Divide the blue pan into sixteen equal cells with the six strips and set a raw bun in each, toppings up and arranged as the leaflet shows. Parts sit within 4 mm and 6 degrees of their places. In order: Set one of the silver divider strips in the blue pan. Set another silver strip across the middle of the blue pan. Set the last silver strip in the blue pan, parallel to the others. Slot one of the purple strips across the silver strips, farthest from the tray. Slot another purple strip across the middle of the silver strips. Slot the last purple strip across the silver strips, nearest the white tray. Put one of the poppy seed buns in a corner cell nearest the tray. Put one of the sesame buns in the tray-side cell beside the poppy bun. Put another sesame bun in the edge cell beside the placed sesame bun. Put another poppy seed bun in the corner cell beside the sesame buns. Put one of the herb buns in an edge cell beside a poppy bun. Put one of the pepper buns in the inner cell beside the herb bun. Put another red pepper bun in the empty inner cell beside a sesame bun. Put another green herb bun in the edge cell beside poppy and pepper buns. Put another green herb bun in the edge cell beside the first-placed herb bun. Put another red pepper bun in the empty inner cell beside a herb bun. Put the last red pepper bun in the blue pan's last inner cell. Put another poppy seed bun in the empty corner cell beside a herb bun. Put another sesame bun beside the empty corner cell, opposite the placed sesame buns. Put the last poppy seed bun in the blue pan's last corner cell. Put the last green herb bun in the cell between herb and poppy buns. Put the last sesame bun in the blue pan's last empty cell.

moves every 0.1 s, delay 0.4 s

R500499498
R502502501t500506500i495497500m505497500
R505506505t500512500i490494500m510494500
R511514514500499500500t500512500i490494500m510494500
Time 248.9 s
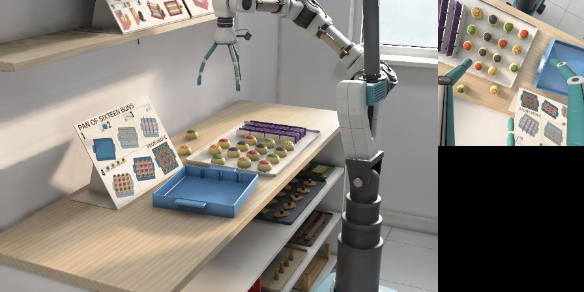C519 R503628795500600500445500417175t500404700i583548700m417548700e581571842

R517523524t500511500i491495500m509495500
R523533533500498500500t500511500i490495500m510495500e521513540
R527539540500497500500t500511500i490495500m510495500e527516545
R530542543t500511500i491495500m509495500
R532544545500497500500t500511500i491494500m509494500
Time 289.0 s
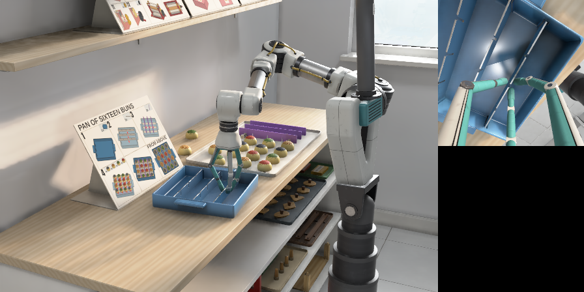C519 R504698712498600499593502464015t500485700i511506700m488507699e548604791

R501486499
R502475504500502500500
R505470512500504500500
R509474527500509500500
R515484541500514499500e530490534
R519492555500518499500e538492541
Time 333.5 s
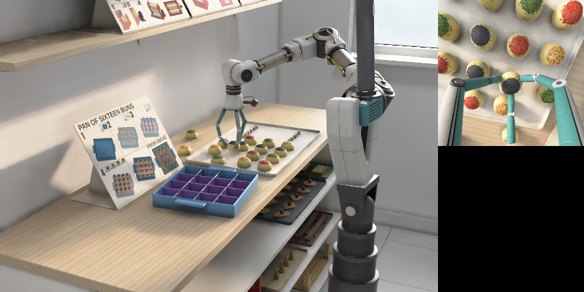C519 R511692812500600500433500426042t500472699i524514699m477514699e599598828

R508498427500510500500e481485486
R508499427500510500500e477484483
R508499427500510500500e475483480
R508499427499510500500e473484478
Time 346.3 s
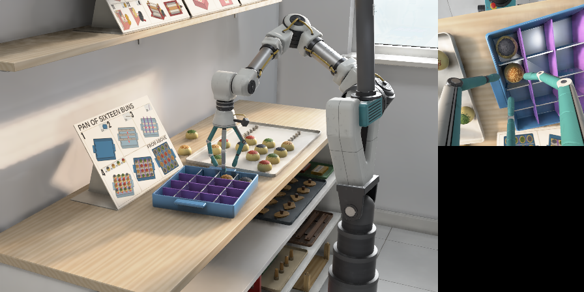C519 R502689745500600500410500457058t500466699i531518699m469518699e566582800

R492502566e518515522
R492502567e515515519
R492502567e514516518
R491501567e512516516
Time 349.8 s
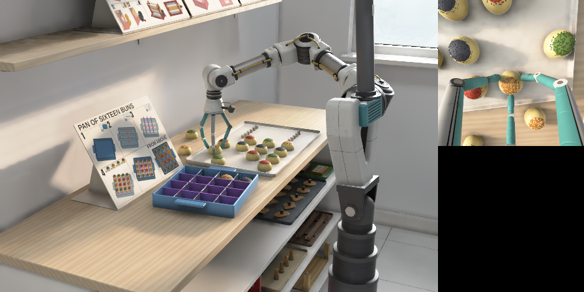C519 R493700822500600500410500457047t500470700i526515700m475515700e582602822

hold
R500493499m508495498
R500485498
R500472497
R500462493
R500463482e500483494
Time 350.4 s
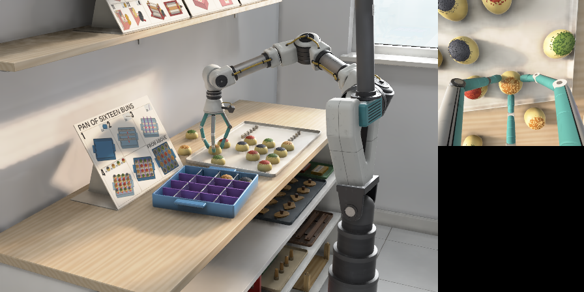C519 R493700822500600500410500457043t500471699i524514699m476514699e582602822

R499471468
R498482452
R497491439e488488488
R496496432e483489485
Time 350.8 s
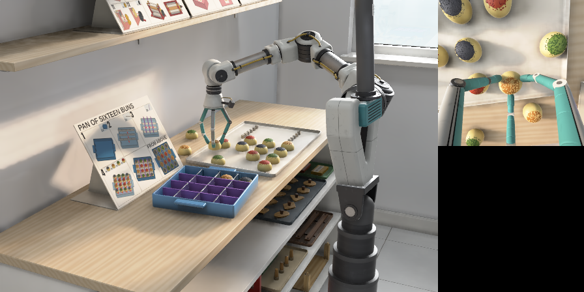C519 R492694822500600500410500457043t500472699i524514699m476513699e583599822

R496498429e480490483
R496498429e480491482
R497499429499500500500e479492481
R497499428e477492478
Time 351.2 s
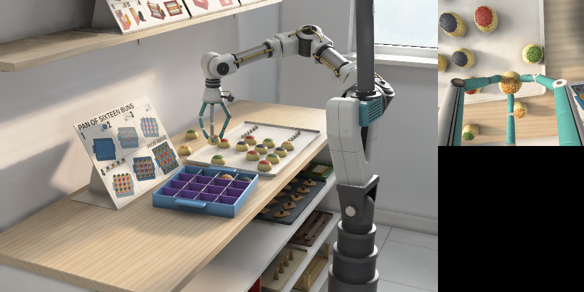C519 R492686809500600500410500457042t500472699i524514699m477513699e581594819

R497499428i493494498m507497498e475493476
R497499428e474494474
R496499429e474494472
R497499433e474495471
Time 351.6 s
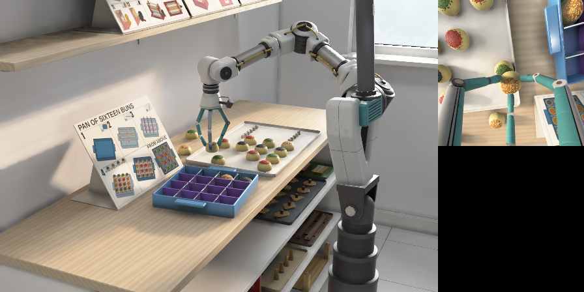C519 R490686786500600501410500457042t500472699i523514699m477513699e575590812

R497499439e477495472
R498499453
R499499467
R500499482
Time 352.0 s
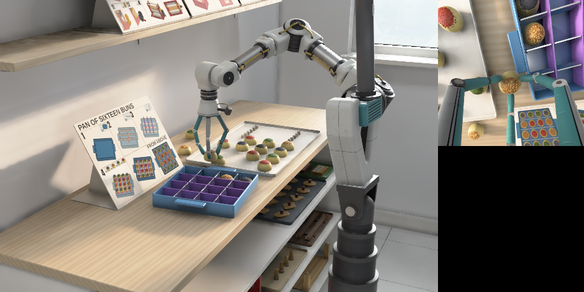C519 R489686766500600500410500457041t500472699i524513699m478513699e567587804

R500499491
hold
hold
hold
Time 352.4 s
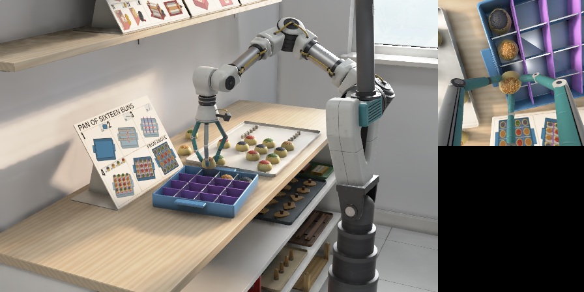C519 R488686747500600500410500457041t500472699i524513699m478513699e560585795

hold
R500503498
R499508497
R498514497
R498518497
R499517498
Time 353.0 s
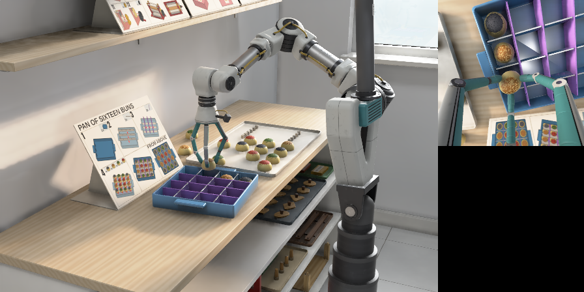C519 R488686745500600500410500457041t500472699i524513699m478513699e559585795

R500515498t500504499i494497498m504497499
R500509498t500501500i498499500m501499500
Rt500499500i501500500m499500500
Rt500499500i502500500m499501500
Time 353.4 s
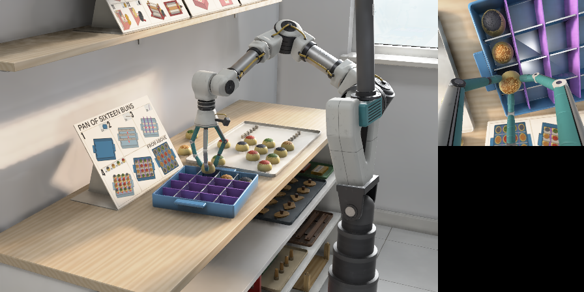C519 R487689744500600500410500457041t500472699i524513699m478513699e558587794

Rt500498500i503501500m498501500
Rt500497500i503502500m497502500
Rt500498500i504502500
Ri504503501
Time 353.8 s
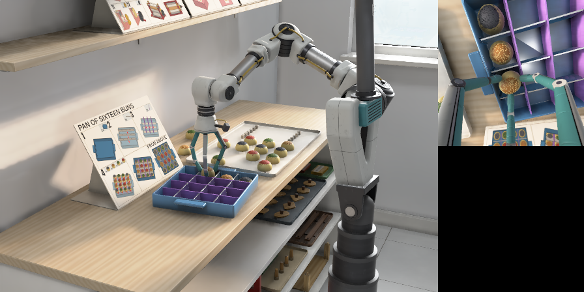C519 R487694744500600500410500457042t500472699i524513699m477513699e557589794

Ri504503501
hold
hold
Ri504503501
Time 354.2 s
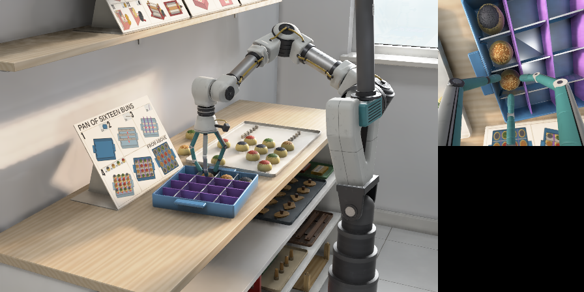C519 R487694744500600500410500457045t500469699i525513699m476514699e557589794

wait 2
R501493500t500498500i506504501m498501500
R502486502500499500500i507505501e505493501
R506481513500496500500m498502500
R510481525501493500500i499500500m498501500
R517487543501489500500t500499501m498501501
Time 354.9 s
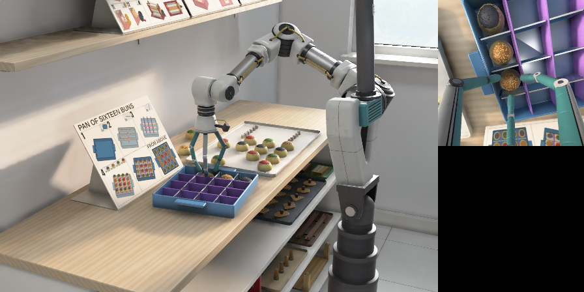C519 R487694744500600500410500457047t500469699i526514699m475515699e557589794

R521494556500486500500m498501501e535504539
R525499565500484500500e540508543
R527501568500482500500e542509541
R527502568501482500500e543510538
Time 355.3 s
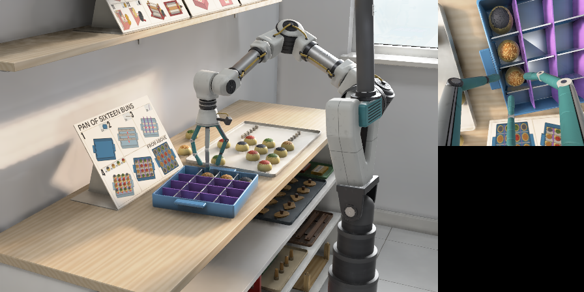C519 R489689749500600500412500452055t500467699i532518700m472516699e560587797

R527502568501482499500e544513536
R526501568501482499500e544514533
R526501568501482499500e543515530
R527501568501482500500e543515527
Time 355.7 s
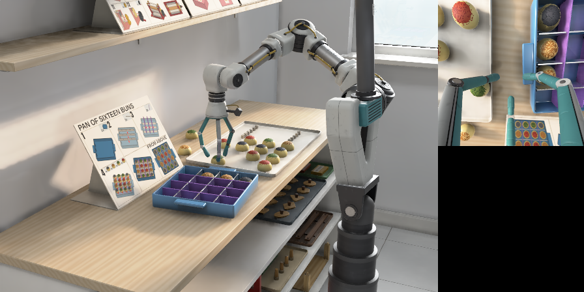C519 R496689770500600499422499437056t500466700i530517700m471517700e573588810

R527501568501482500500e543515524
R527502569500482500500e542515521
R526502568500482500500
R525501565501483500500
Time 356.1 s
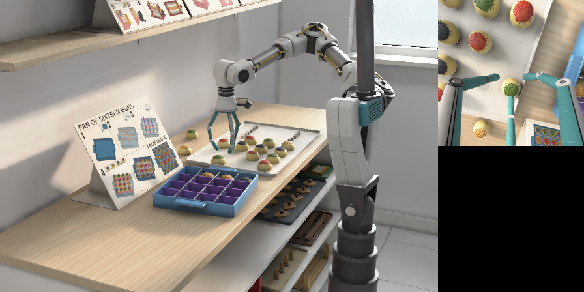C519 R505689793500600500436500423056t500466700i530517700m471517700e587592821

R523501558501485500500
R518500545501488500500
R513500531501492499500e513507505
R507499517501495499500e506503502
